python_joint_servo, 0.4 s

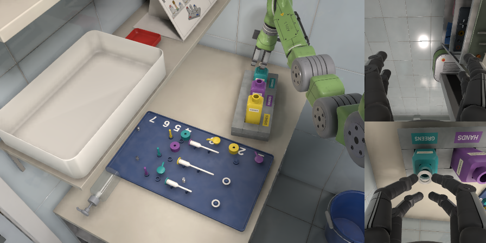R joints 52 55 18 29 148 121 -17, 500 -673 993, 17 5 -98, -26 97 0, 21, tips 18 -19 147, 18 18 147, -18 13 145, -18 -12 145. L joints 23 -17 85 43 56 -143 123, 468 359 957, 0 0 -100, 0 -100 0, 126, tips 18 74 147, 18 -74 147, -18 -74 147, -18 74 147. Torso joints 742. Base. Camera 189 321 1873, 37 -52 -77, -86 -51 -7
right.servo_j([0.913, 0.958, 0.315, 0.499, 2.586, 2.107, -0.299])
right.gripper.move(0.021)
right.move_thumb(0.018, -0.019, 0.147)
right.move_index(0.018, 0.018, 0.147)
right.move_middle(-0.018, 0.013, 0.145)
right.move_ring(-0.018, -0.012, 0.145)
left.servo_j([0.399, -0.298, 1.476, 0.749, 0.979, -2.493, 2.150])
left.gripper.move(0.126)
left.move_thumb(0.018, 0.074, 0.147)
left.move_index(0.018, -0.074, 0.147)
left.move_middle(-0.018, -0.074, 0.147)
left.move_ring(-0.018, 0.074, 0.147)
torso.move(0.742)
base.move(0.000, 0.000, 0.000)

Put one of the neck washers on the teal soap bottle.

right.servo_j([0.913, 0.957, 0.284, 0.502, 2.610, 2.064, -0.279])
right.gripper.move(0.006)
right.move_thumb(0.018, -0.018, 0.147)
right.move_index(0.018, 0.017, 0.147)
right.move_ring(-0.018, -0.011, 0.145)
